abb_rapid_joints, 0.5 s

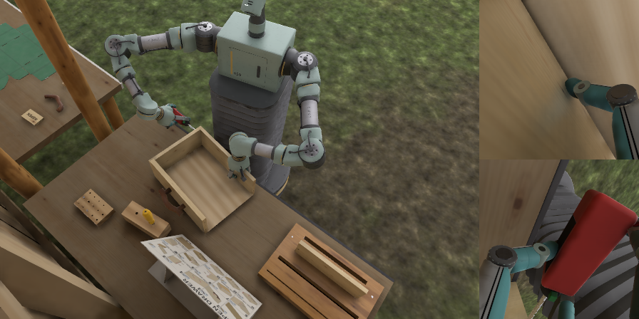R joints 90 61 -121 117 135 -87 -87, 261 -290 829, -53 18 -83, -78 29 56, 77, tips 0 -9 143, 60 41 149, -43 39 151. L joints 79 29 -102 116 -136 94 39, 398 92 808, 1 -1 -100, 92 -39 1, 8, tips 0 15 145, 5 -10 141, -4 -10 141. Torso joints 354. Base. Camera 1076 371 2141, -48 -19 -86, -40 91 2
T_ROB_R: MoveAbsJ [90.0,61.2,-121.3,117.3,134.5,-87.4,-87.4], vmax, fine, tool0;
T_ROB_R: g_MoveTo 76.7;
T_ROB_R: Set_thumb [0.0,-8.5,143.2];
T_ROB_R: Set_index [59.7,40.9,149.0];
T_ROB_R: Set_middle [-42.9,39.4,151.1];
T_ROB_L: MoveAbsJ [78.6,29.1,-102.1,116.3,-135.8,93.7,38.7], vmax, fine, tool0;
T_ROB_L: g_MoveTo 8.1;
T_ROB_L: Set_thumb [0.0,14.9,144.9];
T_ROB_L: Set_index [4.9,-9.5,141.0];
T_ROB_L: Set_middle [-4.4,-9.5,141.4];
Set_torso [353.7];
Set_base [0.0,0.0,0.0];

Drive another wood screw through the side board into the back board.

T_ROB_R: MoveAbsJ [89.9,60.4,-120.6,116.4,136.8,-86.7,-87.9], vmax, fine, tool0;
T_ROB_R: g_MoveTo 61.6;
T_ROB_R: Set_thumb [0.0,23.1,117.4];
T_ROB_R: Set_index [36.9,15.8,152.3];
T_ROB_R: Set_middle [-27.7,9.5,149.8];
T_ROB_L: MoveAbsJ [77.2,28.5,-102.9,114.9,-136.5,92.8,38.7], vmax, fine, tool0;
T_ROB_L: g_MoveTo 46.9;
T_ROB_L: Set_thumb [0.0,-26.0,109.6];
T_ROB_L: Set_index [-29.6,17.2,95.5];
T_ROB_L: Set_middle [29.8,17.3,94.7];
Set_base [0.0,0.1,0.0];
